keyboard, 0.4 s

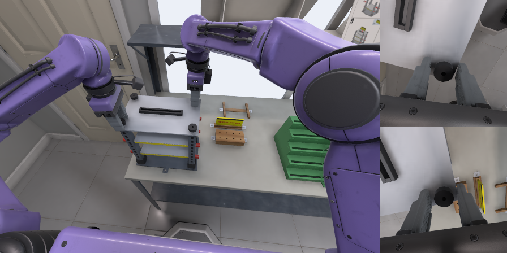R 20 365 418, -1 100 0, 15 0 99, 40. L -220 366 310, 0 100 1, 4 1 -100, 39. Base. Head 6 52. Camera 653, 0 78 62, 100 0 0

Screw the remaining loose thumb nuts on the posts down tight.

R> a1 q47 L> r1 q47
